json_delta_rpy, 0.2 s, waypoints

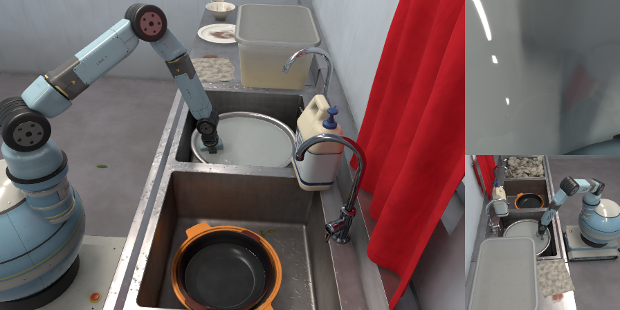R 719 323 47, 10 3 -99, 96 25 10, 30. Camera 836 -933 1107, -2 78 -62, 100 5 3

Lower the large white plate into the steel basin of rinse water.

{"arm": {"position": {"x": 2.8, "y": -0.3, "z": -23.6}, "rotation": {"roll": -0.5, "pitch": 2.1, "yaw": 0.3}, "grip": 0.21}}
